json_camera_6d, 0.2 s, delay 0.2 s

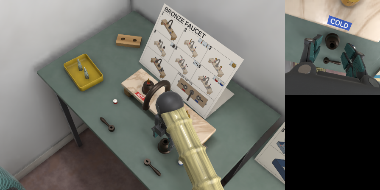R 88 161 1161, 2 56 83, 68 60 -42, 65. Camera 1129, -1 -57 -82
{"arm": {"position": [0.088, 0.161, 1.161], "rotation": [0.730, -0.572, 0.374, 0.683, 0.598, -0.420], "gripper": 0.065}}

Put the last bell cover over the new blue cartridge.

{"arm": {"position": [0.087, 0.170, 1.174], "rotation": [0.730, -0.571, 0.374, 0.683, 0.598, -0.419], "gripper": 0.065}}
